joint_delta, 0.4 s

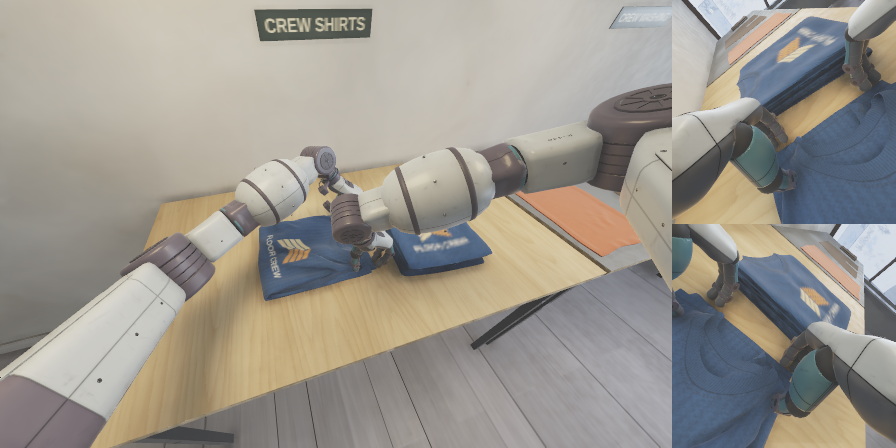R joints 123 35 -119 119 68 -91 156, 605 -135 27, -5 13 -99, 37 -92 -14, 54, tips 21 21 153, 30 95 155, 5 95 155. L joints 88 13 -61 69 74 -73 -38, 810 -102 24, -1 10 -100, -13 99 10, 53, tips 21 -21 153, 30 -94 154, 5 -94 155. Torso joints 433. Base. Head -5 45. Camera 218 -7 589, 70 -6 -71, -9 -100 0

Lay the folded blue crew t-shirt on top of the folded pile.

R496500500497501502497499t501501500i500499500m500500500 L500499498498497499499501t500500501i499499500m500500500 B500500500
